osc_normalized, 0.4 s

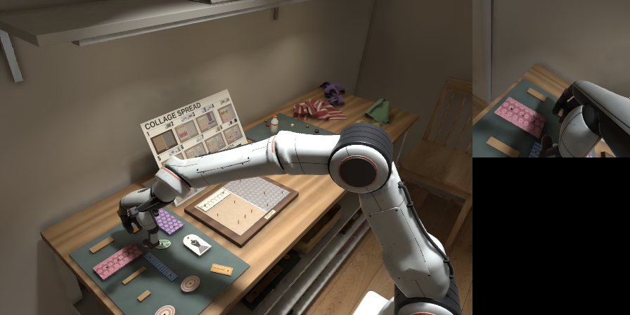R 735 243 52, -1 13 -99, 100 0 -1, 32, tips 22 30 158, 22 104 160, 9 62 105, -14 57 94, -30 55 84. Base. Camera 76 600 790, 54 -64 -54, -75 -66 3

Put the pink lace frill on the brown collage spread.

[0.014, 0.380, -0.049, 0.001, -0.009, -0.003, 0.54, 0.000, 0.000, 0.000, 0.000, 0.000, 0.000, 0.000, 0.000, 0.000, 0.000, 0.000, 0.000, 0.000, 0.000, 0.000, 0.000, 0.000, 0.000]
